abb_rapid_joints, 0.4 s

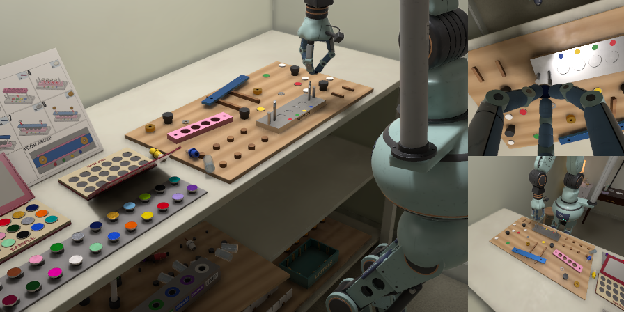R joints 16 15 127 4 30 -65, 350 -107 127, 1 -1 -100, 70 71 0, 10, tips 0 -14 145, 11 6 145, -11 6 145. Torso joints 277. Base. Camera -527 1275 779, 56 -66 -50, -77 -64 -1
MoveAbsJ [16.2,14.9,126.8,3.8,30.2,-64.7], vmax, fine, tool0;
g_MoveTo 10.1;
Set_thumb [0.0,-13.6,145.1];
Set_index [11.2,6.5,145.0];
Set_middle [-11.0,6.2,145.0];
Set_torso [277.4];
Set_base [0.0,0.0,0.0];

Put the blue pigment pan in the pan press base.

MoveAbsJ [10.1,21.5,127.2,3.3,23.3,-62.7], vmax, fine, tool0;
g_MoveTo 0.0;
Set_thumb [0.0,-1.1,139.0];
Set_index [-5.4,-3.3,134.3];
Set_middle [5.8,-3.0,134.5];
